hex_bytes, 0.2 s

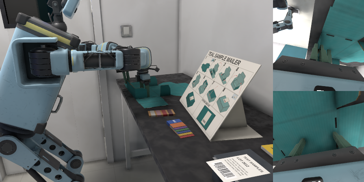R 33 389 1209, 6 100 1, 27 0 -96, 94. L -75 347 1325, 15 88 -46, 96 -2 27, 7. Base. Camera 1235, -1 30 95, 100 5 0

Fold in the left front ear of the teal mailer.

8008008008008008002527DA81080C800800800FFF800800800
